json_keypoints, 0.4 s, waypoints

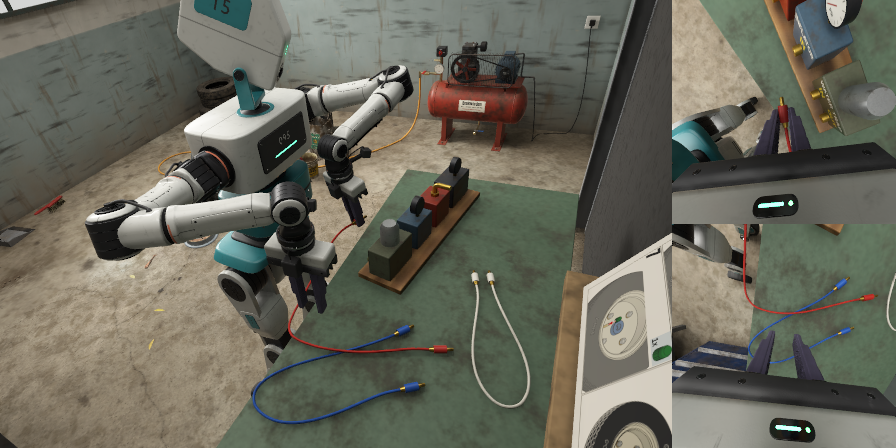R 420 -341 197, -1 3 -100, 100 10 0, 34. L 322 44 119, 8 19 -98, 92 -39 0, 16. Base. Camera 824 -805 853, -45 66 -60, 86 49 -11
{"right": {"points": [420.7, -344.2, 317.2, 393.1, -343.4, 197.3, 446.8, -338.1, 197.1]}, "left": {"points": [311.9, 20.8, 236.1, 338.6, 36.5, 118.8, 305.1, 50.9, 118.7]}, "base": [0.0, 0.0, 0.000]}

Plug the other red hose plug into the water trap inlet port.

{"right": {"points": [497.8, -302.2, 275.8, 475.8, -282.1, 156.5, 526.3, -300.8, 156.2]}, "left": {"points": [311.9, 21.2, 236.2, 331.1, 40.0, 118.8, 312.7, 47.9, 118.8]}}
